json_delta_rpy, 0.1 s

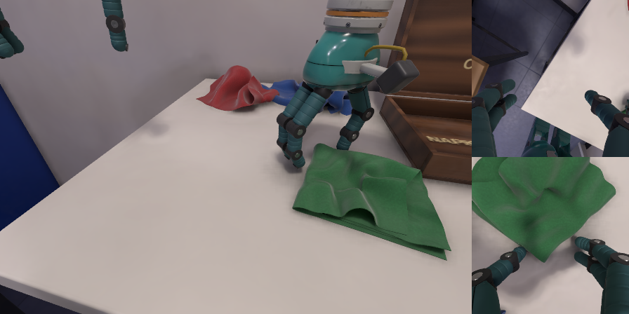R 488 -28 24, -1 1 -100, -57 82 1, 67, tips 0 -43 145, 12 41 146, -12 41 147. L 426 282 160, 0 1 -100, 49 -87 -1, 96, tips 0 57 146, 12 -56 146, -12 -56 147. Base. Head 14 34. Camera 194 22 195, 80 20 -57, 25 -97 0

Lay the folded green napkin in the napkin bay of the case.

{"right": {"position": {"x": -0.3, "y": -0.4, "z": -1.8}, "grip": 0.54}}
